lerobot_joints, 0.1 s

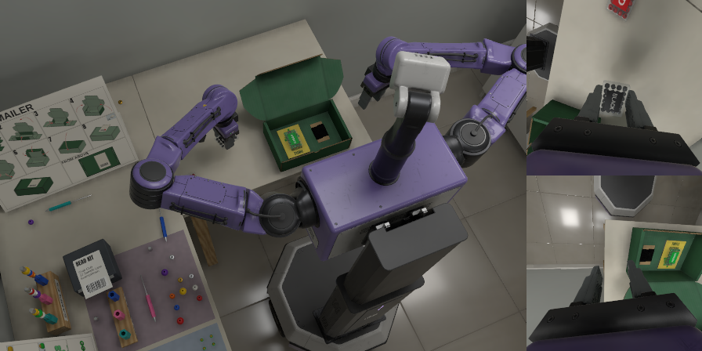R joints 93 68 87 134 -56 -98 81, 368 -180 954, 0 14 -99, -25 96 14, 45. L joints 117 61 50 119 -63 -83 2, 436 259 893, 0 1 -100, 96 28 0, 42. Torso joints 747. Base. Camera -304 433 2321, 37 -15 -91, -37 -93 0
{"right_j1.pos": 93.0, "right_j2.pos": 67.8, "right_j3.pos": 86.6, "right_j4.pos": 133.9, "right_j5.pos": -56.2, "right_j6.pos": -97.8, "right_j7.pos": 81.2, "right_grip.pos": 48, "left_j1.pos": 116.7, "left_j2.pos": 61.0, "left_j3.pos": 49.6, "left_j4.pos": 118.6, "left_j5.pos": -63.0, "left_j6.pos": -82.7, "left_j7.pos": 2.5, "left_grip.pos": 45, "t1.pos": 746.8, "forward.pos": 0.0, "left.pos": 0.0, "turn_left.pos": 0.0}

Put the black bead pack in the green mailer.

{"right_j1.pos": 93.0, "right_j2.pos": 67.8, "right_j3.pos": 86.6, "right_j4.pos": 134.0, "right_j5.pos": -56.3, "right_j6.pos": -97.7, "right_j7.pos": 81.3, "right_grip.pos": 48, "left_j1.pos": 119.1, "left_j2.pos": 49.5, "left_j3.pos": 51.3, "left_j4.pos": 121.1, "left_j5.pos": -58.8, "left_j6.pos": -79.5, "left_j7.pos": 30.8, "left_grip.pos": 34, "t1.pos": 747.0, "forward.pos": 0.1, "left.pos": 0.0, "turn_left.pos": 0.0}
